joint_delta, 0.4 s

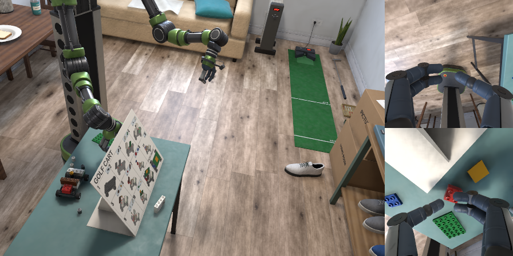R joints 30 16 76 39 -99 81, 524 -392 38, 0 0 -100, -29 -96 0, 15, tips 0 -17 129, 12 15 131, -12 15 131. L joints 0 33 78 41 -104 106, 655 151 207, 0 0 -100, 5 -100 0, 20, tips 0 19 129, 12 -18 131, -12 -18 131. Torso joints 659. Base. Camera 1359 -1169 1142, -38 67 -64, 82 56 10

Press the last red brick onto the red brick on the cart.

R500500507501494505501t500500500i500500500m500500500 L500500500500500500501t500500500i500500500m500500500 B500500500
